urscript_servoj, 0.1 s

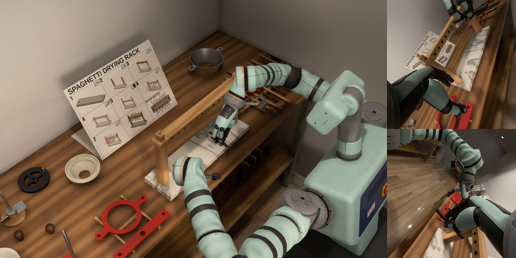R joints 110 24 -47 89 120 -88 28, 424 162 273, 0 10 -99, 1 99 10, 3, tips 12 33 104, 18 50 107, 3 49 106. L joints 107 118 -78 127 129 -66 22, 438 328 205, 0 0 -100, -86 50 0, 56, tips 12 -5 104, 18 -74 105, 4 -74 106. Torso joints 144. Base. Camera -92 906 1250, 45 -53 -72, -76 -65 1
servoj([1.9182, 0.4120, -0.8208, 1.5568, 2.0981, -1.5314, 0.4812]) # right
rq_move(244) # right
set_thumb([0.012, 0.033, 0.104]) # right
set_index([0.018, 0.050, 0.107]) # right
set_middle([0.003, 0.049, 0.106]) # right
servoj([1.8739, 2.0612, -1.3558, 2.2181, 2.2502, -1.1560, 0.3825]) # left
rq_move(77) # left
set_thumb([0.012, -0.005, 0.104]) # left
set_index([0.018, -0.074, 0.105]) # left
set_middle([0.004, -0.074, 0.106]) # left
set_torso([0.144])
set_base([0.000, 0.000, 0.0000])

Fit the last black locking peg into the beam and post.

servoj([1.9203, 0.3989, -0.8244, 1.5350, 2.0963, -1.5324, 0.4712]) # right
rq_move(255) # right
set_thumb([0.012, 0.042, 0.101]) # right
set_index([0.018, 0.047, 0.106]) # right
set_middle([0.003, 0.044, 0.104]) # right
servoj([1.8688, 2.0603, -1.3659, 2.2050, 2.2536, -1.1472, 0.3613]) # left
set_middle([0.003, -0.074, 0.105]) # left
set_base([0.005, 0.010, 0.0001])
